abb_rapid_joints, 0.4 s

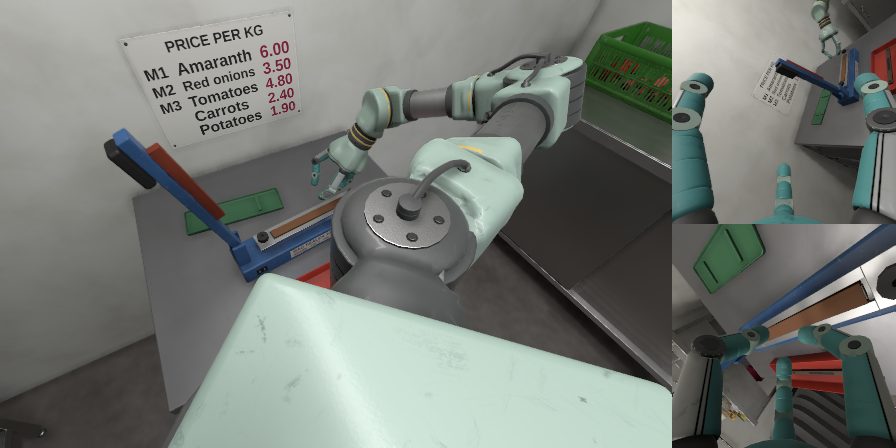R joints 92 118 -116 100 -78 55 -33, 240 -593 155, 47 26 -84, -86 34 -38, 35, tips 0 -26 147, 22 12 146, -23 13 146. L joints 89 52 -93 106 -16 48 142, 458 45 445, -9 -99 -7, -91 11 -41, 142, tips 0 82 147, 71 -41 147, -71 -41 147. Torso joints 482. Base. Head -73 51. Camera 46 -75 692, 19 -60 -77, -95 -30 0
T_ROB_R: MoveAbsJ [91.7,118.1,-115.8,99.9,-77.5,54.5,-33.0], vmax, fine, tool0;
T_ROB_R: g_MoveTo 35.3;
T_ROB_R: Set_thumb [0.0,-25.8,146.8];
T_ROB_R: Set_index [21.8,12.5,146.2];
T_ROB_R: Set_middle [-22.5,13.1,146.4];
T_ROB_L: MoveAbsJ [88.9,52.0,-92.9,105.5,-16.5,48.5,142.2], vmax, fine, tool0;
T_ROB_L: g_MoveTo 142.1;
T_ROB_L: Set_thumb [0.0,82.0,146.6];
T_ROB_L: Set_index [71.1,-41.1,146.5];
T_ROB_L: Set_middle [-71.1,-41.0,146.5];
Set_torso [482.0];
Set_base [0.0,0.0,0.0];
Set_head [-72.6,50.6];

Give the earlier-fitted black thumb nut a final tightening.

T_ROB_R: MoveAbsJ [76.5,112.8,-103.4,98.8,-94.1,63.8,-56.8], vmax, fine, tool0;
T_ROB_R: g_MoveTo 35.4;
T_ROB_R: Set_index [22.0,12.7,146.3];
T_ROB_R: Set_middle [-22.3,13.9,146.6];
T_ROB_L: MoveAbsJ [89.0,52.0,-92.9,105.5,-16.5,48.5,142.4], vmax, fine, tool0;
Set_torso [479.7];
